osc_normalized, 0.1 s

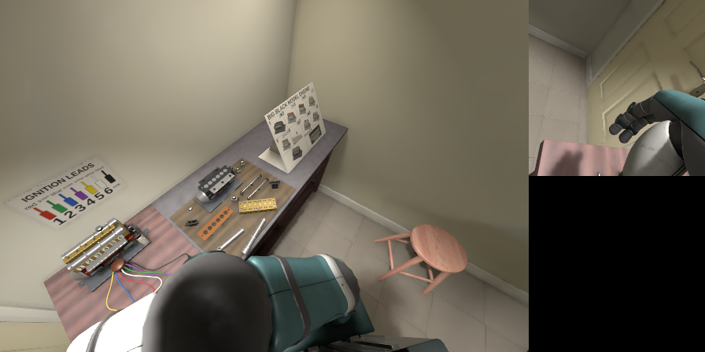R -38 571 1085, -1 0 -100, -14 99 0, 60, tips 15 10 125, 24 84 126, 6 85 125. Base. Head -11 50. Camera 21 159 1721, 63 -12 -77, -18 -98 0

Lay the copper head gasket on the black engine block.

[0.000, 0.000, 0.000, 0.000, 0.000, 0.000, -0.25, 0.000, 0.000, 0.000, 0.000, 0.000, 0.000, 0.000, 0.000, 0.000, 0.001, 0.000, -0.003, 0.000, 0.000]
